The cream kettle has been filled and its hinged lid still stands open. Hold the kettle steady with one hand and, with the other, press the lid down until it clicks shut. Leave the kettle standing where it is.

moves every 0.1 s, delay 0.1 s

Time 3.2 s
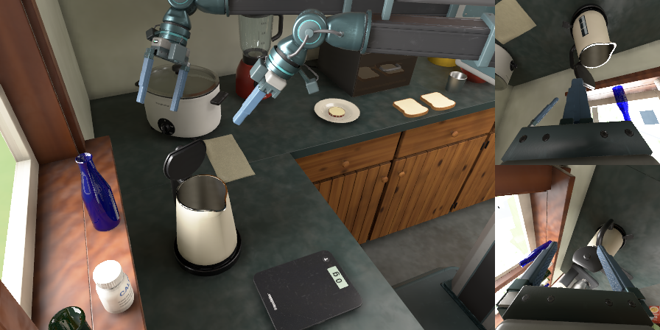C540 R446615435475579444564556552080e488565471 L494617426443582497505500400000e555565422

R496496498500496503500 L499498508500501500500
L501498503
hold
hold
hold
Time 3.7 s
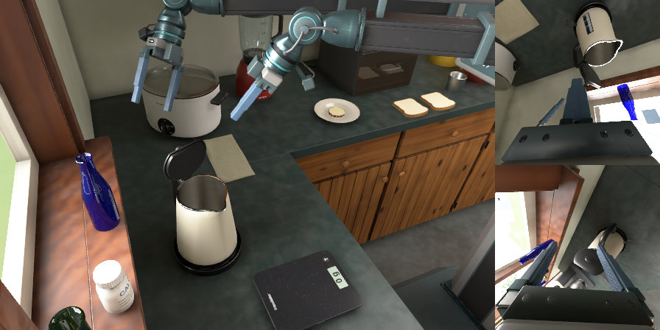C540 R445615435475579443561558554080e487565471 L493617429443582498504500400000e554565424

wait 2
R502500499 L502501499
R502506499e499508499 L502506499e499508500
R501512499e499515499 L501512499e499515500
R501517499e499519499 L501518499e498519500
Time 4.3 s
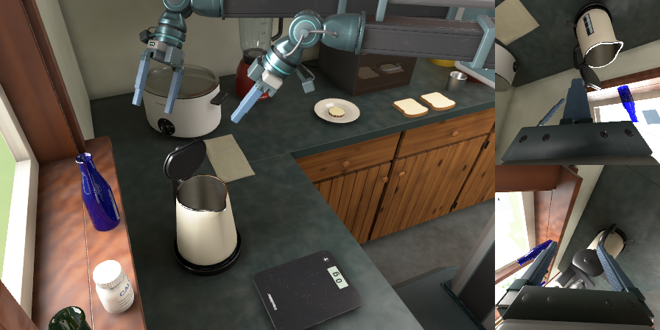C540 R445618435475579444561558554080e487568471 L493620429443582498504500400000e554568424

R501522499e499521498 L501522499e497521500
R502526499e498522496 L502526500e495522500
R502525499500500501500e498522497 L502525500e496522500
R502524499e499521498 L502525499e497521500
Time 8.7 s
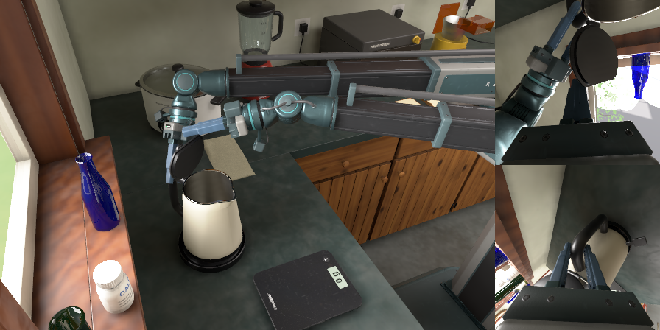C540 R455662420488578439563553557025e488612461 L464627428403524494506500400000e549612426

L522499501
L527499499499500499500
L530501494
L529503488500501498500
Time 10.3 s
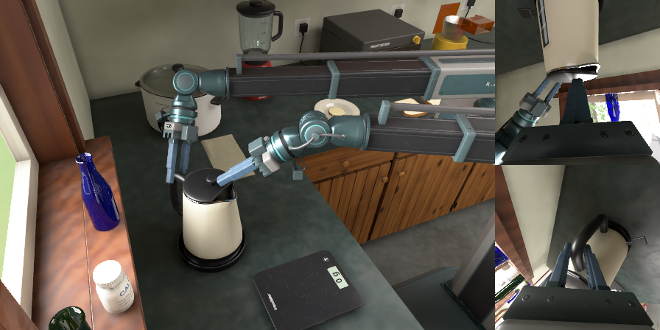C540 R455662421488578439563553557025e488612461 L484649408419558496505500400000e560612408

hold
hold
L501499500500500500500
R501499502
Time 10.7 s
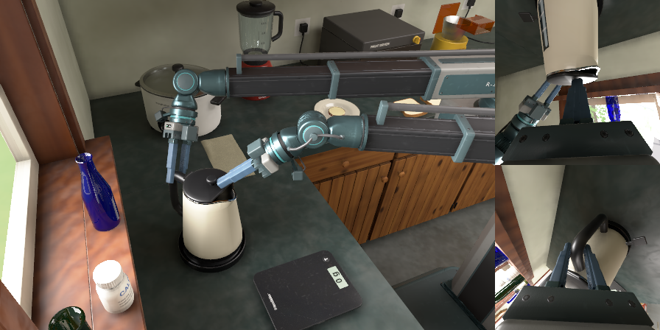C540 R455662420488579439563553557025e488612461 L484649408419559496505500400000e560612408

R501498500500500500500
hold
hold
hold
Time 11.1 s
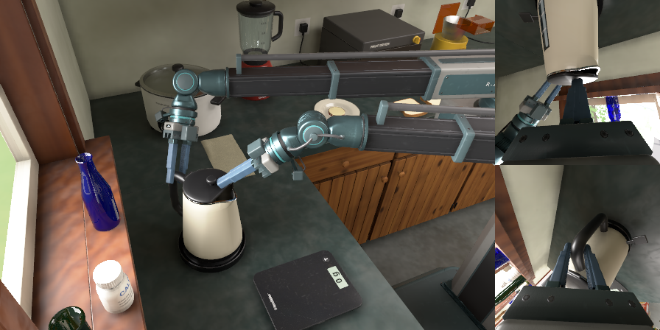C540 R455661420488579439564553556025e488612461 L484649408419559496505500400000e560612408

R501498501500499502540 L503494500500500502500
R501498501500499502540 L507489500500500505500
R501498501500498501540 L518487501500500506500
R501498501501498501540 L529487501500500506540
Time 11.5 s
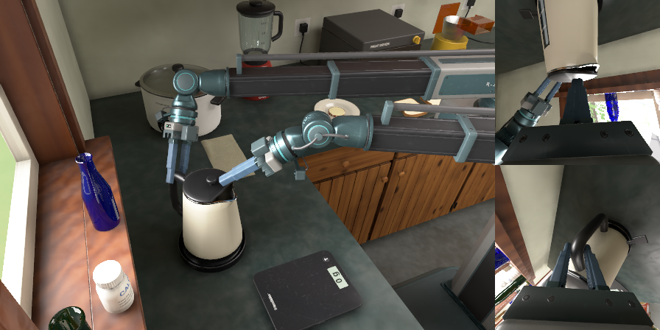C540 R455662420489579439564552556027e488612461 L488646408416554496505500400000e565612408

R501498500500499502540 L540489502500500505540
R502497499500500501538 L547492502499500503540
L546494502499500502540
R500497501 L538496501500500501540
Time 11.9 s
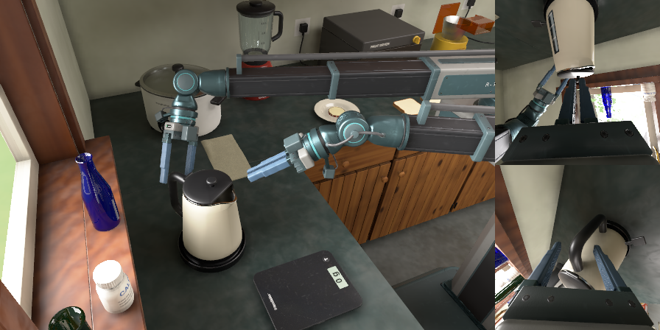C540 R455662421488579439564553556075e488612461 L506644410413550495505499400021e586612409

R499497506500501501500 L529498501500500500540
R498498513500504499500 L520498501500500500540
R497498520500508496500 L511498500500500500531
R495498524499511494500
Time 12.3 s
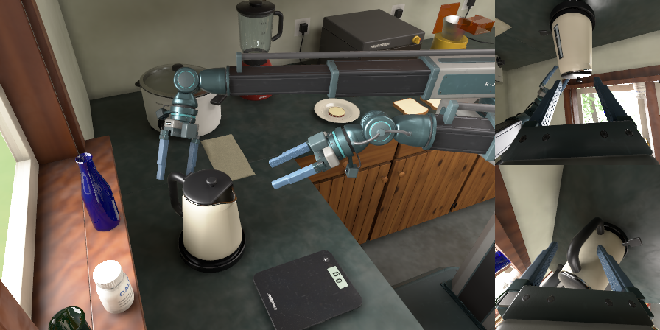C540 R454662426486579440568551552080e488612465 L515643410413549495505499400078e595612409

R494497525498512493500
R495497525498512493500
R495498523499511494500
R496498520499510495500
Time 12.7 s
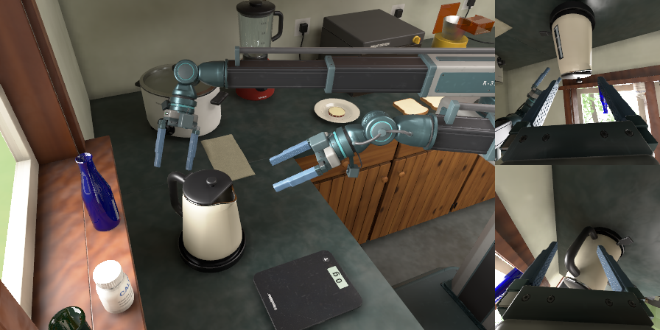C540 R451662437484579440581545537080e487612475 L515643410413550495505499400080e595612409

R497497516499508496500
R498497512499506497500
hold
R501498501
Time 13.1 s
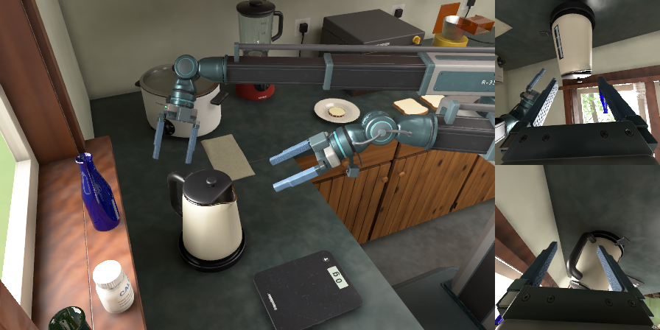C540 R449662442482578441586541529080e486612479 L515643410413550495505499400080e595612409

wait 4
L503498499
R501497500500501500500 L503497499
hold
hold
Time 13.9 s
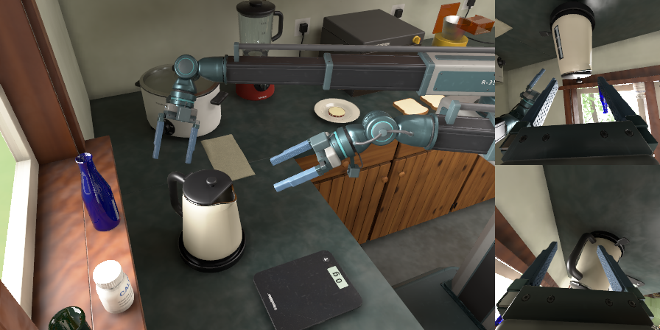C540 R449662443482579441587541528080e486612479 L515643410413549495505499400080e595612409

L501499500501500499460
L497504502501498497460
L492510505502497494460
L487516509503496490500
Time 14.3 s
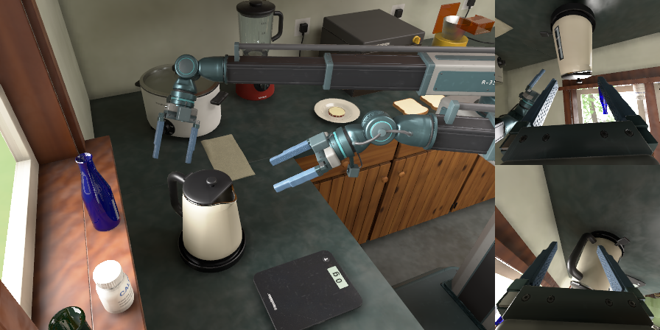C540 R449662443482579441587541528080e486612479 L514645411415552494507500400080e591612410

L485521511503494488500
L484521512503493487460
L483521513503493486460
L484520513503493486460
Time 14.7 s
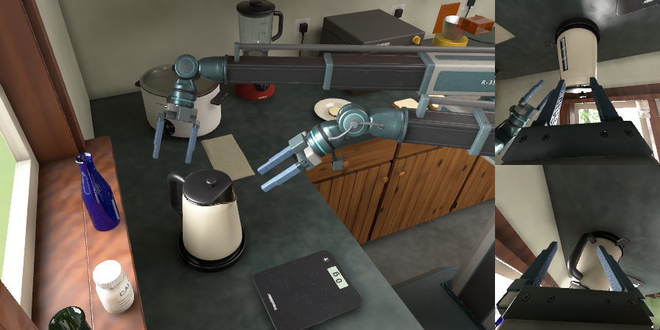C540 R449662443482579441587541528080e486612479 L507654416426567490516503401034e576612418

L484518512502493487500
L486515510502493488500
L487512510502493489500
L490509508501494491500
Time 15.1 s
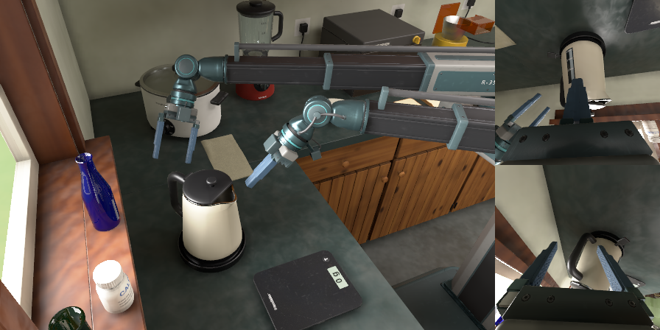C540 R449662443482579441587541528080e487612479 L500663421442580485527502404000e559612425

L491506506501496493500
L490503499500498496500
L489500493500499499500
L490498491
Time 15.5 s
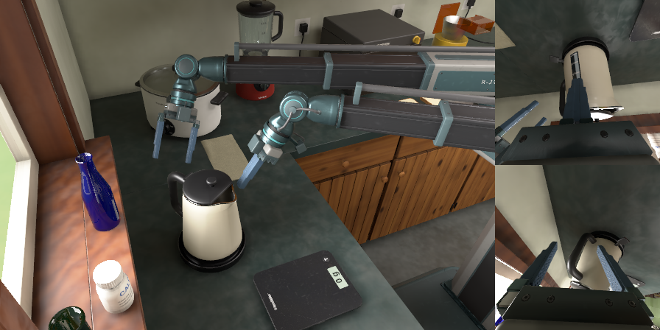C540 R449662443482579441587541528080e487612479 L494666423450585483532500405000e550612427

L493498492
L496498492
L497498492
R501498499 L496498490
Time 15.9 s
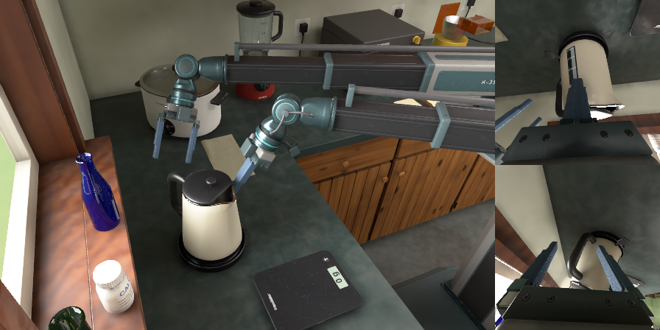C540 R449662443482579441587541528080e487612479 L491666419450585483532500405000e547612424

L497498490
L498498491
L498498492
hold
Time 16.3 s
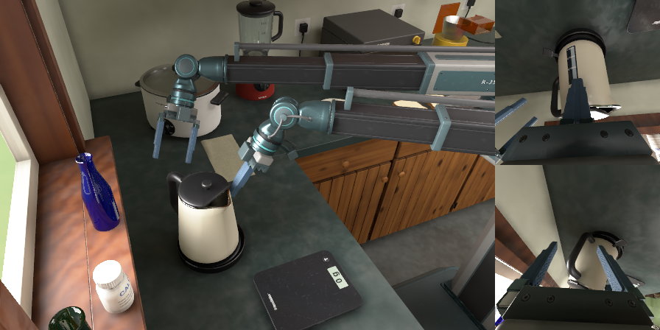C540 R449662443482579441587541528080e486612479 L490666416450585483532500405000e546612421

hold
L506497501
L513496503499500502540
L522495507499500502540
